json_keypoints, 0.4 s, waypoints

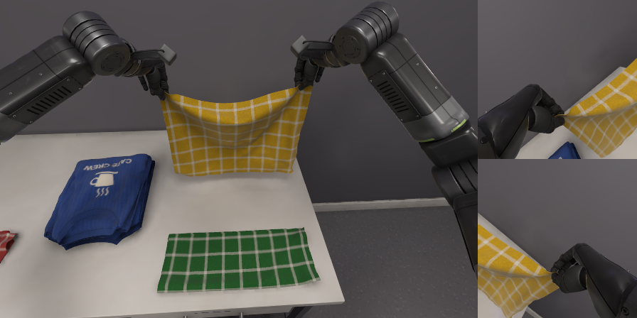R 613 -197 1213, 26 3 -97, 96 14 26, 0, tips 15 44 122, 21 55 126, 4 53 124, -13 49 122, -28 50 109. L 612 166 1203, 26 -4 -97, -96 13 -26, 0, tips 14 -37 125, 20 -52 126, 4 -48 126, -12 -47 122, -27 -49 109. Base. Head -3 45. Camera 75 -4 1483, 71 -4 -71, -5 -100 0
{"right": {"points": [582.6, -201.1, 1329.0, 603.9, -198.4, 1210.5, 623.0, -195.7, 1215.6], "thumb": [15.0, 44.0, 122.3], "index": [21.2, 54.5, 125.7], "middle": [3.8, 53.1, 124.1], "ring": [-12.7, 48.8, 121.8], "little": [-27.9, 50.3, 109.4]}, "left": {"points": [580.9, 170.1, 1319.3, 602.0, 167.1, 1200.8, 621.1, 164.5, 1206.0], "thumb": [14.0, -37.3, 125.4], "index": [20.1, -51.6, 125.9], "middle": [4.4, -48.3, 126.3], "ring": [-12.5, -46.9, 121.8], "little": [-27.3, -48.7, 109.0]}, "base": [0.0, 0.0, 0.000], "head": [-0.051, 0.780]}

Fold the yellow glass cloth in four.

{"right": {"points": [582.7, -201.0, 1329.0, 603.9, -198.3, 1210.5, 623.1, -195.6, 1215.7], "thumb": [16.9, 54.2, 118.6], "index": [20.2, 44.1, 121.3], "middle": [3.9, 51.0, 123.2], "ring": [-12.7, 49.1, 121.8]}, "left": {"points": [580.9, 170.1, 1319.4, 602.0, 167.1, 1200.9, 621.1, 164.5, 1206.1], "thumb": [17.2, -60.2, 116.8], "index": [19.6, -39.6, 121.7], "middle": [4.8, -41.6, 122.8], "ring": [-12.5, -47.5, 121.8], "little": [-27.2, -48.7, 109.0]}, "base": [-0.1, 0.0, 0.000]}
